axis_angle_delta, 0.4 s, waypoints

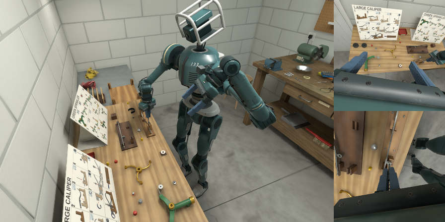R 368 -97 136, 0 -1 -100, -98 -19 0, 4. L 419 337 480, 60 -35 -72, -51 -86 0, 110. Base. Camera 850 792 896, -47 -66 -58, -80 60 -2

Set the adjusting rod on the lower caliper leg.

right position: 0.1 0.0 -0.2; rotation: 0.08 -0.02 -1.00 8.5; gripper: 0.0
left position: 0.1 0.0 -0.1
base: 0.0 0.0 0.0
